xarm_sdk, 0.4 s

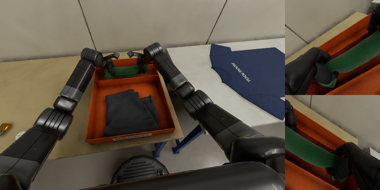R 648 -73 75, -3 17 -98, 100 6 -2, 17, tips 15 29 124, 21 61 126, 4 61 125, -13 56 122, -28 57 109. L 648 95 74, -2 -17 -99, -100 5 2, 12, tips 16 -30 125, 21 -58 126, 4 -57 126, -13 -52 122, -28 -53 109. Base. Head -8 52. Camera 83 -10 586, 58 -9 -81, -14 -99 0
right.set_servo_cartesian([648.2, -72.7, 75.0, -179.0, -10.1, 93.1])
right.set_gripper_position(154)
right.move_thumb(15.4, 28.8, 124.5)
right.move_index(20.6, 61.2, 125.6)
right.move_middle(3.8, 61.0, 125.1)
right.move_ring(-13.1, 55.8, 121.6)
right.move_little(-27.6, 57.2, 109.3)
left.set_servo_cartesian([648.1, 94.6, 74.5, 179.1, -9.9, -92.8])
left.set_gripper_position(109)
left.move_thumb(16.4, -29.9, 124.7)
left.move_index(21.5, -57.7, 126.0)
left.move_middle(4.1, -56.8, 125.8)
left.move_ring(-12.8, -52.0, 122.3)
left.move_little(-27.9, -53.1, 109.5)
base.move(0.0, 0.0, 0.0)
head.move(-8.0, 52.1)

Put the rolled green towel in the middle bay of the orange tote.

right.set_servo_cartesian([647.3, -72.5, 71.5, -178.9, -10.1, 93.1])
right.set_gripper_position(129)
right.move_thumb(15.4, 30.5, 124.2)
right.move_index(20.6, 59.9, 125.3)
right.move_middle(3.9, 60.9, 124.7)
right.move_ring(-12.9, 56.0, 122.0)
right.move_little(-27.5, 57.1, 109.3)
left.set_servo_cartesian([647.5, 94.9, 70.4, 178.8, -10.1, -92.8])
left.set_gripper_position(0)
left.move_thumb(15.1, -33.1, 123.9)
left.move_index(21.4, -55.8, 125.5)
left.move_middle(4.1, -56.2, 124.6)
left.move_ring(-12.4, -50.3, 121.1)
left.move_little(-27.6, -53.8, 109.4)
base.move(0.0, -0.1, 0.0)
